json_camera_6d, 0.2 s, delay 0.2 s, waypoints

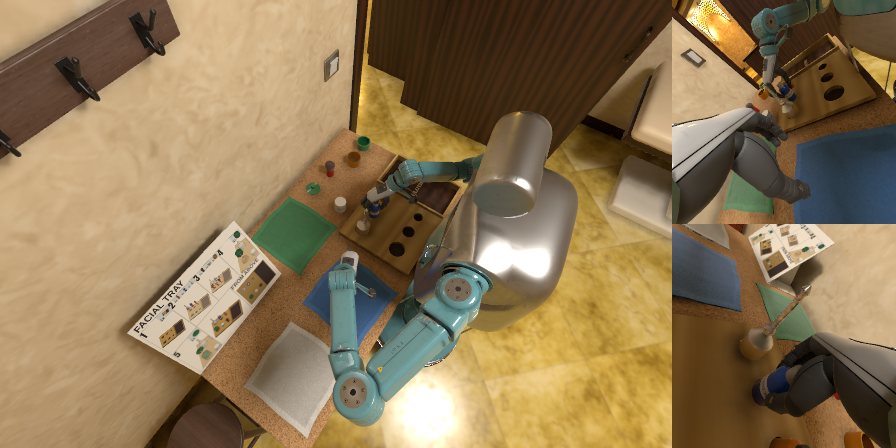R 151 -63 1330, -1 47 88, -99 10 -6, 34, tips 15 22 124, 21 70 125, 4 71 125. L 44 156 1116, -2 46 89, -15 88 -46, 70, tips 15 -4 125, 21 -89 126, 4 -90 125. Base. Camera 1223, 1 -46 -89
{"right": {"position": [0.151, -0.063, 1.330], "rotation": [0.115, 0.877, -0.467, -0.993, 0.097, -0.063], "gripper": 0.034, "thumb": [0.015, 0.022, 0.124], "index": [0.021, 0.070, 0.125], "middle": [0.004, 0.071, 0.125]}, "left": {"position": [0.044, 0.156, 1.116], "rotation": [0.989, 0.140, -0.053, -0.148, 0.877, -0.458], "gripper": 0.070, "thumb": [0.015, -0.004, 0.125], "index": [0.021, -0.089, 0.126], "middle": [0.004, -0.090, 0.125]}, "base": [0.000, 0.000, 0.000]}

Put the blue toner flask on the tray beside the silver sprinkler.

{"right": {"position": [0.151, -0.063, 1.331], "rotation": [0.115, 0.880, -0.461, -0.993, 0.096, -0.064], "gripper": 0.040, "thumb": [0.015, 0.018, 0.124], "index": [0.021, 0.074, 0.126], "middle": [0.004, 0.074, 0.125]}, "left": {"position": [0.044, 0.156, 1.116], "rotation": [0.989, 0.139, -0.051, -0.147, 0.876, -0.459], "gripper": 0.070, "thumb": [0.015, -0.005, 0.124], "index": [0.021, -0.090, 0.126], "middle": [0.004, -0.089, 0.125]}, "base": [0.000, 0.000, 0.000]}
